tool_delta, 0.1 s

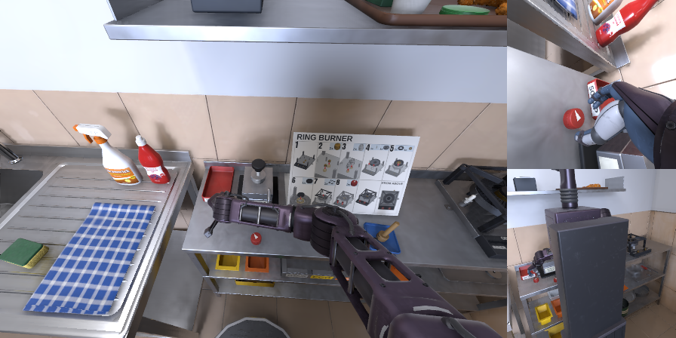R -115 630 367, 18 97 16, -67 0 75, 52, tips 13 7 104, 19 72 106, 5 71 105, -8 34 55, -18 33 50. Base. Camera 681, 0 74 67, 100 0 0

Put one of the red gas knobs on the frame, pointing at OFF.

R503501513500500500501t500500500i500500500r500500500l501500500 B500500500
